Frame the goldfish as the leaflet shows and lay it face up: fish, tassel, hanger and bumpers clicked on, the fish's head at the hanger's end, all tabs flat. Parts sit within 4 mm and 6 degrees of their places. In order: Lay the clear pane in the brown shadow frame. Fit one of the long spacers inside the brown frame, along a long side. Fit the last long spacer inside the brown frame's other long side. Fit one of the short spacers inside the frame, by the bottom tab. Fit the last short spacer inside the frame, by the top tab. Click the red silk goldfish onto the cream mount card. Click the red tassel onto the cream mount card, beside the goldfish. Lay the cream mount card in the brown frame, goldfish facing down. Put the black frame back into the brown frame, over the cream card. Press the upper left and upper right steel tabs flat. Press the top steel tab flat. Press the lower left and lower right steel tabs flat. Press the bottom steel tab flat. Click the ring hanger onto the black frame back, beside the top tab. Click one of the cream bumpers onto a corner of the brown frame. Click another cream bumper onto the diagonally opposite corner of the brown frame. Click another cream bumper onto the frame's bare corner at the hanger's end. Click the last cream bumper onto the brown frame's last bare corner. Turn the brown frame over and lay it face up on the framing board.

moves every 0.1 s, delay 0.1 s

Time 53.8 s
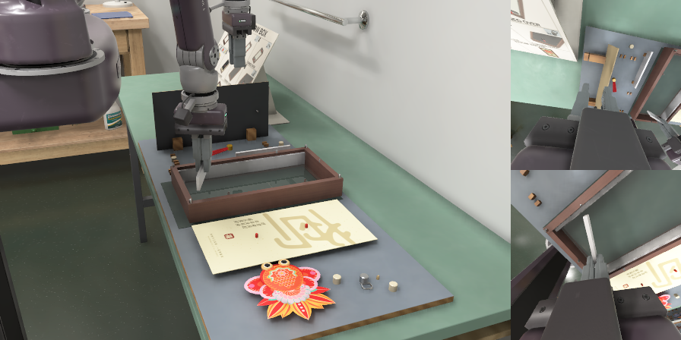C526 R476615480500600500600500492005e465491457 L489583570500600500533500406026e457474536

R499520500501499500500
R497512498500492500500
R494505496500485500500
R493501496501482500500
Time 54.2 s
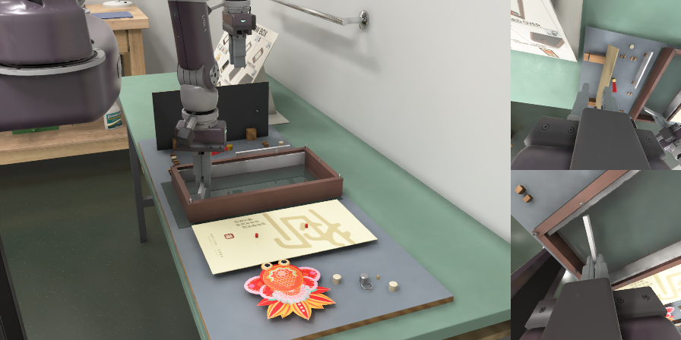C526 R475623480500600500600500500005e466500459 L489583570500600500533500406026e457474536

R493501496501482500500
R494501496500482500500
R494502497500483500500
R496505498500489500500
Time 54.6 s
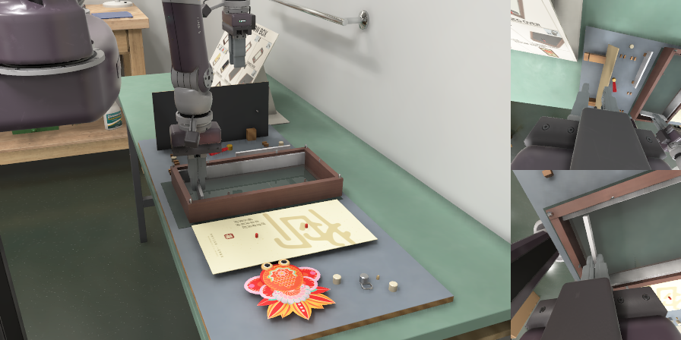C526 R472624479500600500596500527005e464500459 L489583570500600500533500406026e457474536

R498507498500496500515
R500505498500499500508
R500501499
hold
